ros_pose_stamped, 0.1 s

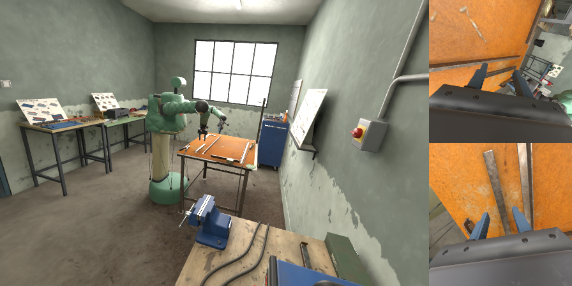R 437 -41 102, 0 0 -100, 100 -2 0, 50. L 580 170 173, 1 -71 -71, 1 -71 71, 55. Base. Camera 1075 -1924 736, -24 92 -32, 96 28 9
right_pose: {position: {x: 0.4371, y: -0.0406, z: 0.1019}, orientation: {x: 0.714, y: 0.700, z: 0.000, w: 0.001}}
right_gripper: {position: 0.0496}
left_pose: {position: {x: 0.5799, y: 0.1703, z: 0.1728}, orientation: {x: 0.923, y: 0.005, z: 0.003, w: 0.384}}
left_gripper: {position: 0.0546}
base: {forward: 0.0000, left: 0.0000, turn_left: 0.000}

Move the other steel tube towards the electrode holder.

right_pose: {position: {x: 0.4358, y: -0.0402, z: 0.0835}, orientation: {x: 0.714, y: 0.700, z: 0.000, w: 0.001}}
right_gripper: {position: 0.0446}
left_pose: {position: {x: 0.5799, y: 0.1701, z: 0.1729}, orientation: {x: 0.923, y: 0.005, z: 0.003, w: 0.384}}
